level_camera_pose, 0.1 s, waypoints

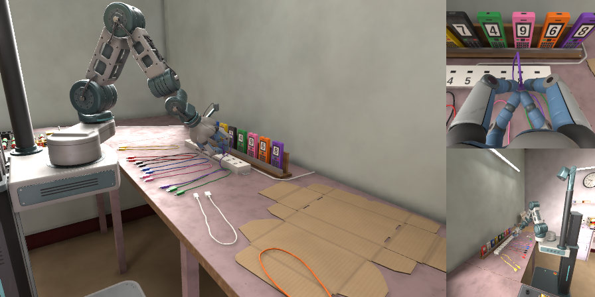R -8 335 1065, 56 75 37, -5 47 -88, 8, tips 0 -18 156, 21 0 156, 0 8 151, -9 0 151. Base. Camera 416, 0 30 95, 100 -1 0
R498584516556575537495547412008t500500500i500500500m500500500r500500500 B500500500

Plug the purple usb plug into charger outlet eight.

R498584517555575536495546411000t500513493i475501485m500488492r512500492
